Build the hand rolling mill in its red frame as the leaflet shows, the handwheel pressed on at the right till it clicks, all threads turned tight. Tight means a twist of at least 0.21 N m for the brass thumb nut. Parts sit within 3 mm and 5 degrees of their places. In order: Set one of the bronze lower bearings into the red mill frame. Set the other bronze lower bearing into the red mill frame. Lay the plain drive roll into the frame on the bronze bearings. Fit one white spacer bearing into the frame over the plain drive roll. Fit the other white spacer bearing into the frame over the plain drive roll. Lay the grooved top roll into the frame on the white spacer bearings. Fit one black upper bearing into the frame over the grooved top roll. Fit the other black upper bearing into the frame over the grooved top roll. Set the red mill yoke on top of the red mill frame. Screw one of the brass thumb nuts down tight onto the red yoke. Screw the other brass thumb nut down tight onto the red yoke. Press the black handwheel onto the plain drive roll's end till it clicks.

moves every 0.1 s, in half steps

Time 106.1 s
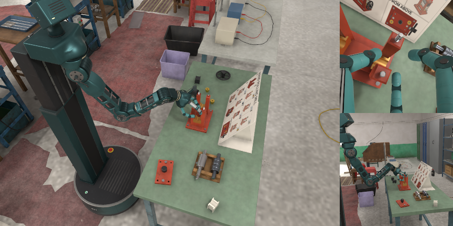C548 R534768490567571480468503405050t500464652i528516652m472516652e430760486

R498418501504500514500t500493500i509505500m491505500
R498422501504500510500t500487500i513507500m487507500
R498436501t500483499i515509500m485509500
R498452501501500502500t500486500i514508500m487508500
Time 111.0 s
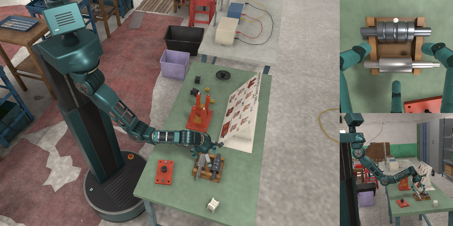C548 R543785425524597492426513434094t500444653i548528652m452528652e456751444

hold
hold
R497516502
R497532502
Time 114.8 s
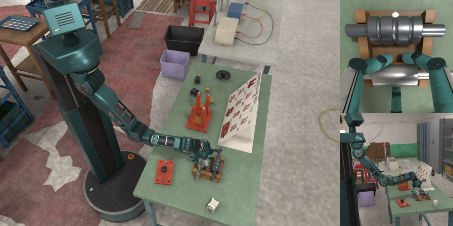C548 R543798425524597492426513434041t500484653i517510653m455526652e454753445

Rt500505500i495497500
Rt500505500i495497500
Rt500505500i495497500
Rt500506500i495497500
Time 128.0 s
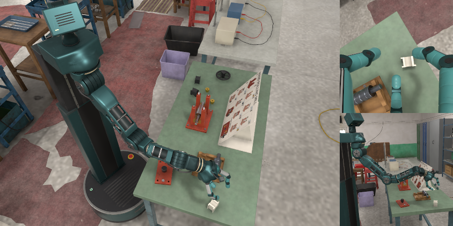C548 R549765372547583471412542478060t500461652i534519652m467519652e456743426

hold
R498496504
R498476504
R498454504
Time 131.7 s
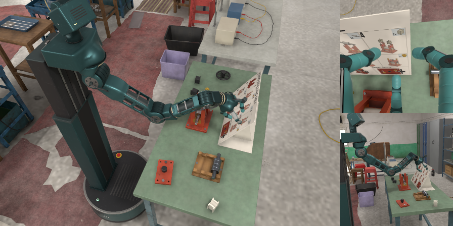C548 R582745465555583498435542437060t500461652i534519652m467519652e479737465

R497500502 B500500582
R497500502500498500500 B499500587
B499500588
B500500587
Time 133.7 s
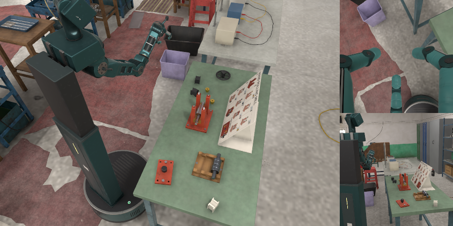C548 R483743643524583551531543415060t500461652i534519652m467519652e441736553

B500500542
B501500535
B500500529
B500500523
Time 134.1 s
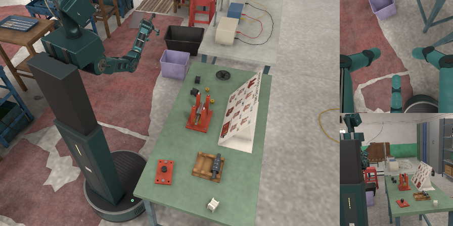C548 R463745655519583552541541419060t500461652i534519652m467519652e432735559

B500500518
R500502500500502500500 B500500512
hold
R499506506 B503500498
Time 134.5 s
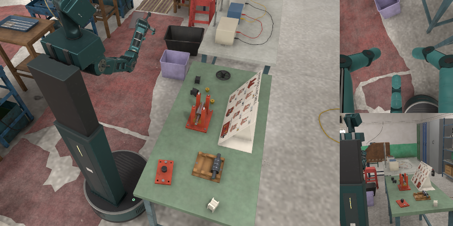C548 R456745657517583553543542420060t500461652i534519652m467519652e429735560

B509500489
B517500478
R504504502 B525500468
B533499458
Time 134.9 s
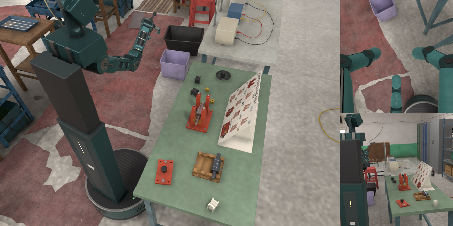C548 R466744658519583552540542419060t500461652i534519652m467519652e436735564

B540498449
R502506503 B547498442
R503504501 B553497436
B557496429
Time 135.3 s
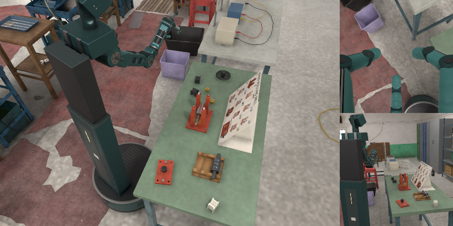C548 R509745660528583548525542413060t500461652i534519652m467519652e461735571

R505502497 B561496425
B564496423
B566495420
B567495417
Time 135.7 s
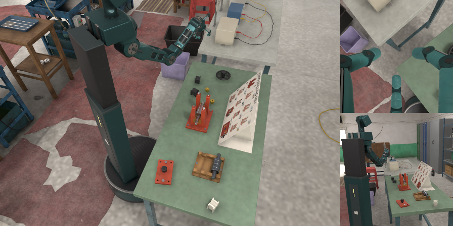C548 R556746655537583541507541409060t500461652i534519652m467519652e496736573

B567495419
B566495420
B564495423
B560495428
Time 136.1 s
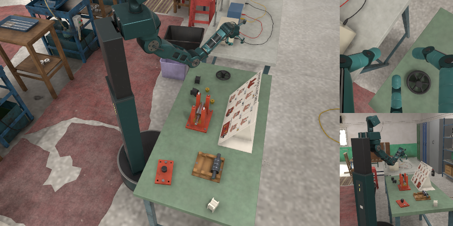C548 R616745627547583530482542411060t500461652i534519652m467519652e533737568

B556496433
B551496440
B545497447
R507506503 B538497455
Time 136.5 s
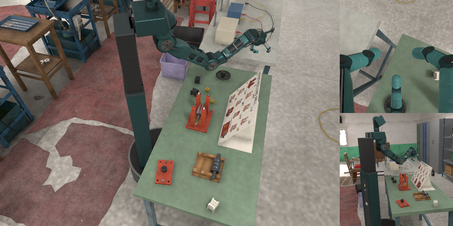C548 R652744600552583521466542416060t500461652i534519652m467519652e560735559

R504506507 B531498465
B524498474
R488492500 B516499483
R489492502
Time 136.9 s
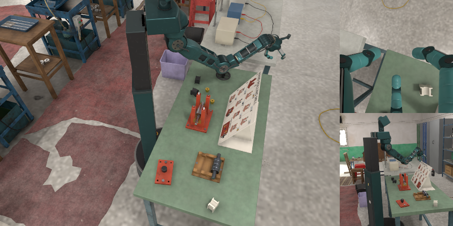C548 R668745587553583516459542419060t500461652i534519652m467519652e573735553

hold
hold
hold
hold
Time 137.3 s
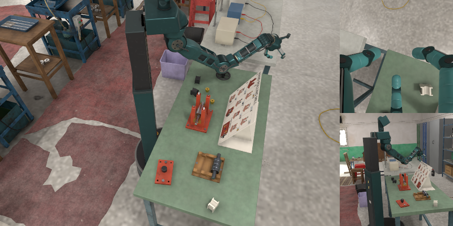C548 R668745588553583516459542419060t500461652i534519652m467519652e573735553

hold
hold
hold
hold
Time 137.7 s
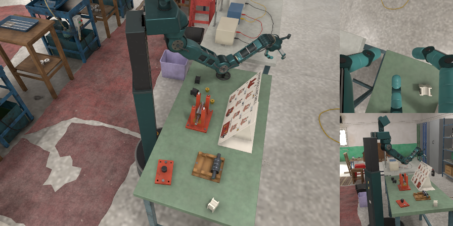C548 R668745587553583516458542419060t500461652i534519652m467519652e573735553

R500500500
hold
R494510494495502503500
R486522490489502509500
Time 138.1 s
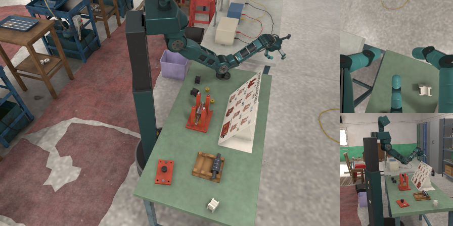C548 R668746586553584514458540419060t500461652i534519652m467519652e572736553

R475536482482504516500
R468548475473506521500
R460562466467506527500
R452574461462508533500
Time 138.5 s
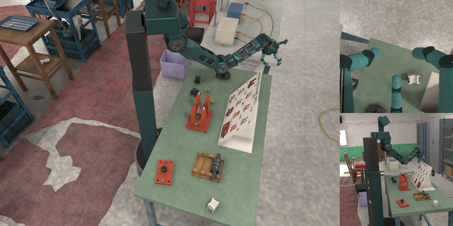C548 R662754581542591500451523416060t500461652i534519652m467519652e572736555

R449582459459510537500
R450584458460510539500
R451584459460508539500
R452582461462508538500
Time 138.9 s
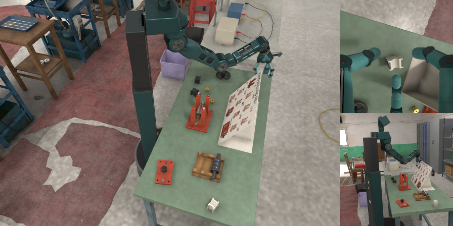C548 R649774570512594467445479419060t500461652i534519652m467519652e571735558

R458574467467508534500
R470564474473506528500
R480550482479504520500
R488534488487504513500
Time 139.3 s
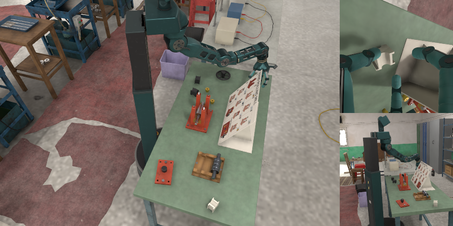C548 R641788564491585448449451429060t500461652i534519652m467519652e574730562

R494518494493502507500
R497508499
hold
hold
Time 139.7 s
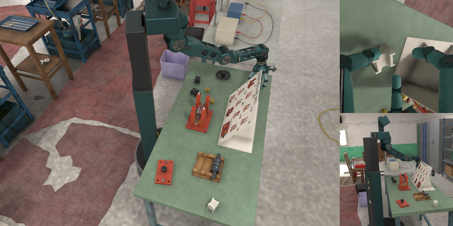C548 R641791563488583445450447431060t500461652i534519652m467519652e576727563

hold
hold
R502500499
R504498500
R503498501
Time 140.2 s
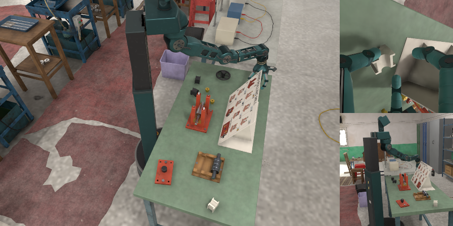C548 R641790563488583446450448431060t500461652i534519652m467519652e576726563

hold
hold
R494488513500496500500
R487476529500492500500
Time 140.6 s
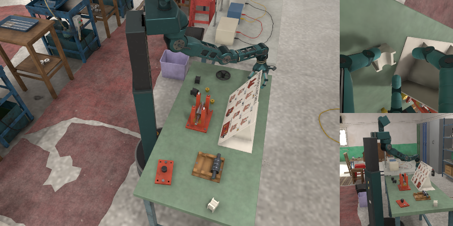C548 R641789564488583446451448431060t500461652i534519652m467519652e576727563

R477472550500490500500
R468470567501488502500
R462470580501484502500
R461472585500482500500
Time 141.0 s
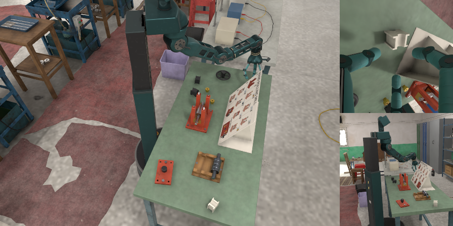C548 R635783577494584445458448426060t500461652i534519652m467519652e571731569

R459474586498484501500
R459476586498484501500
R463476581500484500500
R466480570501486502500
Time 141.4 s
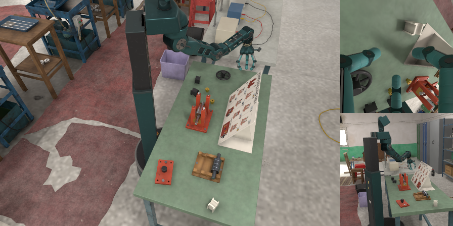C548 R626777598502583445468448421060t500461652i534519652m467519652e565732579

R474484554501490502500
R483490537500494500500
R493494519
hold
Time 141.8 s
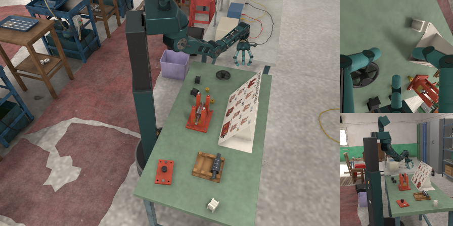C548 R622775604504583445472448420060t500461652i534519652m467519652e563730583

hold
R500500500
B500500499
B501500490
B503500473
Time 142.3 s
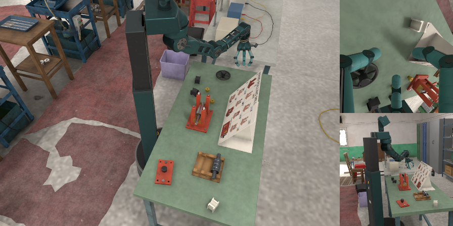C548 R624775602502583445470448420060t500461652i534519652m467519652e564730583

R502500496 B506500456
B508500445
R504502495 B508500441
B507500444
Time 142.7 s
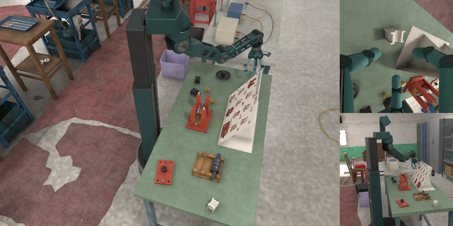C548 R636776577493583445457448426060t500461652i534519652m467519652e573730570

B506500453
B504500468
B501500485
R498500504500498500500
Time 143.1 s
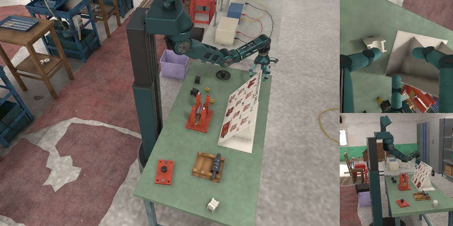C548 R640775565489583446452448430060t500461652i534519652m467519652e578730561

hold
hold
hold
R502500499
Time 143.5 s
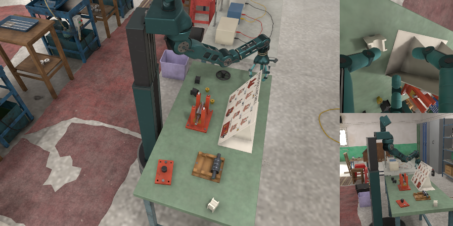C548 R640775566489583446452448429060t500461652i534519652m467519652e577730561

hold
hold
hold
R500516500
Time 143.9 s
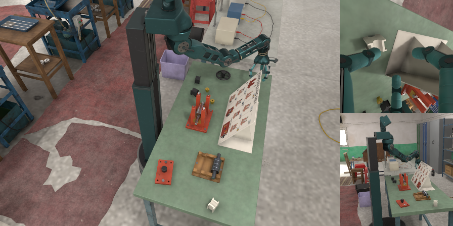C548 R640776566489583446452448429060t500461652i534519652m467519652e577730561

R500536500
R499554503
R500558504
R499552503500498500500
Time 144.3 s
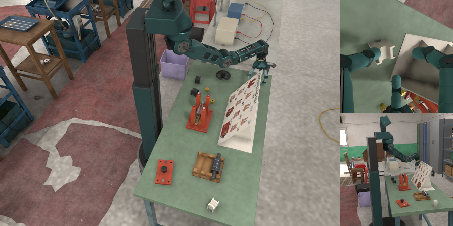C548 R640787566489583446452447430060t500461652i534519652m467519652e577731561

R499538503
R498520501
hold
hold
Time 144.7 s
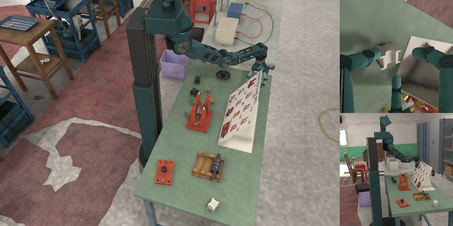C548 R640790566489583446453448429060t500461652i534519652m467519652e576732561

R500500500
R500504500
R500520500
R500536500
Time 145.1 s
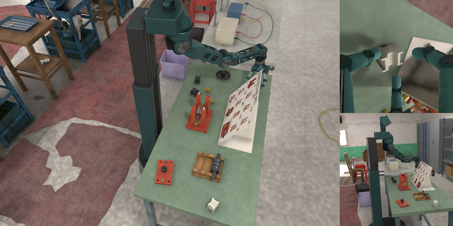C548 R640792567489583446453448429060t500461652i534519652m467519652e576732561

R500542500
R500538500
R500522500
hold
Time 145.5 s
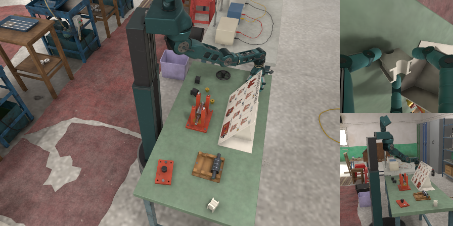C548 R640800567489583446453448429060t500462652i534519652m467519652e577730562

hold
Rt500502500i498499500m502499500
Rt500504500i496498500m504498500
hold
Rt500504500i496498500m504498500
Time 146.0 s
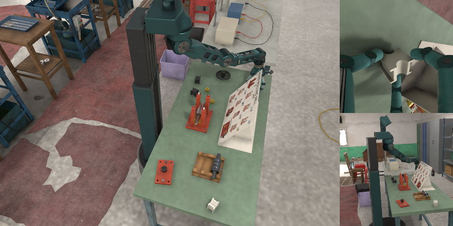C548 R640800566489583446453448429053t500466652i530518652m470517652e577730562

Rt500504500i496498500m504498500
Rm504498500
Rt500504500i496498500m504498500
Rt500501500i499499500m502499500
Rt500503499i495497498m506497498
Rt500504499i494497498m508495497
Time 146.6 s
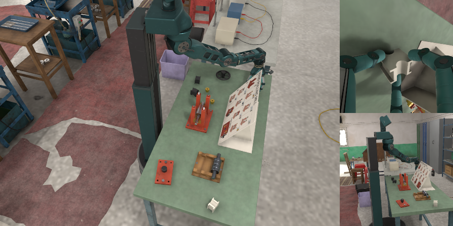C548 R640800566489583446453448429046t500469652i527516652m472516653e577730562

Rt500505499i493496498m509495497
hold
Rt500504499
R500500500
hold
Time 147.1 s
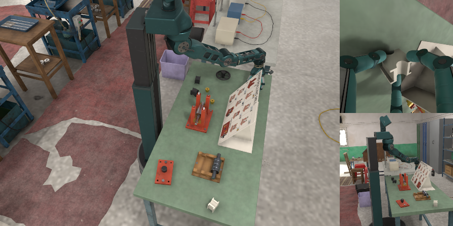C548 R640800566489583446453448429043t500471652i525514652m473516652e577730562

hold
R500494500e500492500
R500482500e500482500
R500468500e500468500
R500458500e500460500
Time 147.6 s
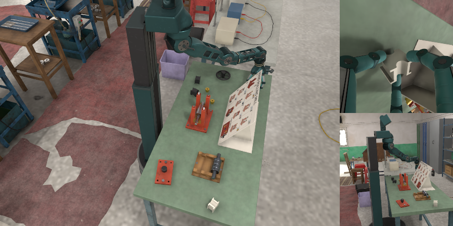C548 R640797567489583446453448429042t500471652i525514652m473516652e577727562

R500448500e499460498
R500448500e497462499
R500454500e499462498
R500460500e500462500
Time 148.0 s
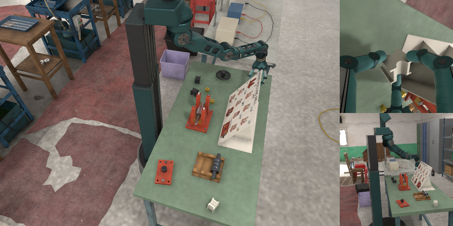C548 R640786567489583446453448429042t500471652i525514652m473516652e577718561

R500462500e500462500
R500462500e500460500
R500460500e500460500
R500462500e500460500
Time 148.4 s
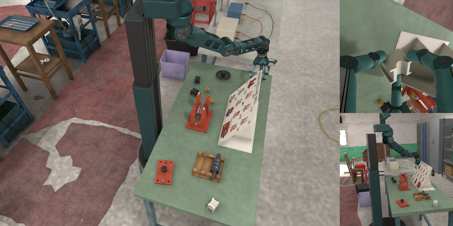C548 R640777567489583446453448429042t500471652i525514652m473516652e577710561

R500462500e499462498
R500464500e500462500
R499462498e500462500
R499460498e500460500
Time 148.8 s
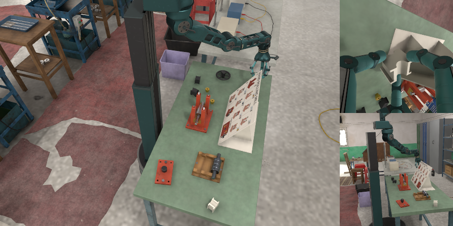C548 R640769567489583446453448429042t500471652i525514652m473516652e577702561

R500460500e500458500
R498460501e500460500
R498462501e500458500
R500474500e503456501
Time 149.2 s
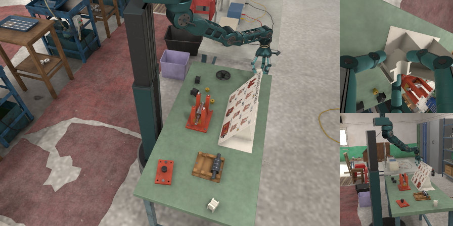C548 R640761567489583446453448429042t500471652i525514652m473516652e577693561

R500486500e503472501
hold
R500500500
hold
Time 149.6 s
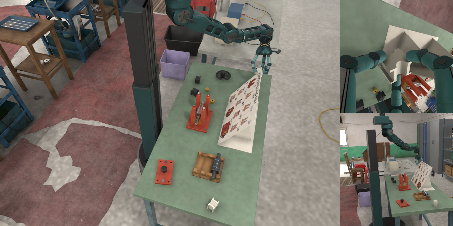C548 R640759567489583446453448429042t500471652i525514652m473516652e577690562

hold
R493486516500492500500
R486474534500484500500
R474472561500474500500
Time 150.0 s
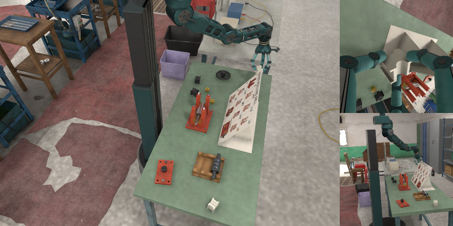C548 R639757570493583445457448426042t500471652i525514652m473516652e575692563

R462476580500466500500
R450482594500462500500
R443484599500460500500
R440488596500460500500
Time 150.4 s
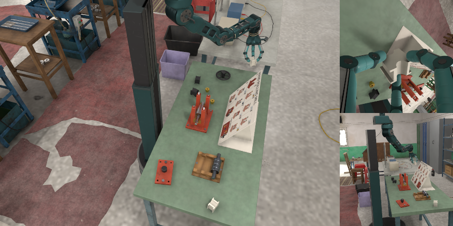C548 R629753589508584446478448417042t500471652i525514652m473516652e565699570

R435490592500460500500
R429492586500460500500
R424490582500460500500
R419492578499460503500
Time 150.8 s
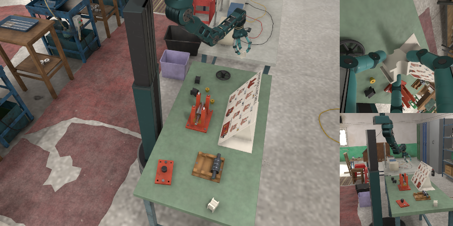C548 R617751606523583450500448414042t500471652i525514652m473516652e554704577

R415494576499460503500
R412494571500458500500
R408496564500458500500
R403496560500460500500
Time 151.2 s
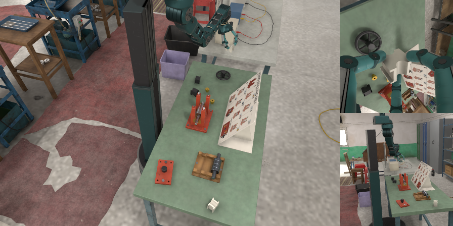C548 R597749624539583460530448420042t500471652i525514652m473516652e542709580

R400496555500460500500
R398496549500460500500
R397496543499460503500
R394496537499460503500
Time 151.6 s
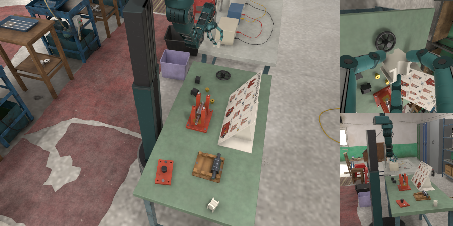C548 R578749634548583472549448430042t500471652i525514652m473516652e531713581

R392498531500460500500
R391498525500460500500
R389498519500460500500
R388498513500458500500
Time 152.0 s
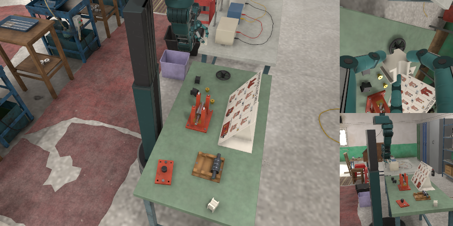C548 R552748641555583490570448451042t500471652i525514652m473516652e520716579

R388498508498458501500
R387498504499460503500
R387498499501460502500
R388500494500460500500
